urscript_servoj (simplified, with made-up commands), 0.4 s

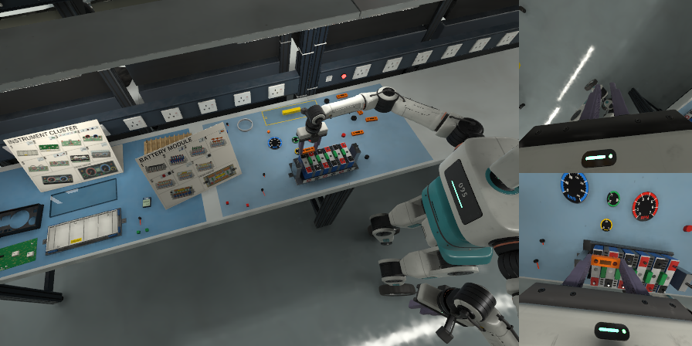R joints 87 40 -87 58 -93 90 92, 589 -357 888, 0 -1 -100, -96 -27 1, 65. L joints 105 75 -73 119 110 -115 111, 334 341 1064, 0 0 -100, 88 -48 0, 22. Torso joints 335. Base. Camera 791 388 2004, 3 -48 -87, -100 0 -3
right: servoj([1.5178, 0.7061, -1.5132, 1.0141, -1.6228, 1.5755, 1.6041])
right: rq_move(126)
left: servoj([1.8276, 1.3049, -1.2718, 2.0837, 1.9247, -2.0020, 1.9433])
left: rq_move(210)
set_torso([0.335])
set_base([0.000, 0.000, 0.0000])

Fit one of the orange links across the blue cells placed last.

right: servoj([1.5069, 0.7044, -1.5144, 1.0106, -1.6248, 1.5634, 1.5997])
right: rq_move(147)
set_base([0.000, 0.000, 0.0002])
